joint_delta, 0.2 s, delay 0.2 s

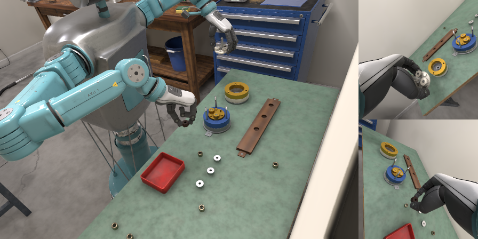R joints 114 70 -93 129 79 -63 35, 466 -226 131, 0 1 -100, 88 47 1, 6, tips 15 32 124, 16 62 125, 7 45 63. L joints 120 55 -91 130 74 -76 65, 468 166 168, 0 -1 -100, -97 25 -1, 48, tips 16 -14 124, 24 -77 125, 7 -78 125. Torso joints 234. Base. Camera 722 -700 606, -38 66 -65, 91 39 -14

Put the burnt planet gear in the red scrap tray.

R457696494555459511469494t501511497i501489497m500500500 L500500500499500500500485t501483497i499509499m500510498 B500500500
